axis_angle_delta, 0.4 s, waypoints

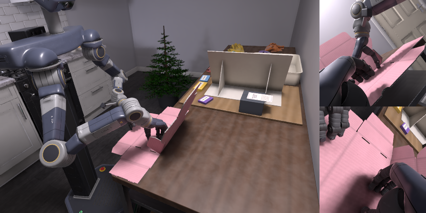R 476 -187 18, 8 -8 -99, 42 91 -4, 35, tips 15 21 124, 20 68 124, 4 73 125, -12 73 122, -27 75 109. L 341 -79 15, 42 -51 -75, -48 57 -67, 70, tips 15 -4 125, 21 -89 126, 4 -89 125, -12 -90 122, -27 -89 109. Base. Camera 639 -879 587, -16 86 -49, 99 14 -8

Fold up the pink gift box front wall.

right position: -0.2 -0.4 -1.7; rotation: -0.80 0.59 0.02 2.2; gripper: 4.1; thumb: 0.0 0.0 0.0; index: 0.2 1.3 0.3; middle: 0.0 0.1 0.0; ring: 0.0 -0.1 0.0; little: 0.0 0.0 0.0
left position: 0.7 -0.2 0.1; rotation: 0.63 0.78 -0.08 0.1; gripper: 7.0; thumb: 0.0 0.0 0.0; index: 0.0 0.0 0.0; middle: 0.0 0.1 0.0; ring: 0.0 0.0 0.0; little: -0.1 -0.3 -0.1
base: 0.0 0.0 0.0
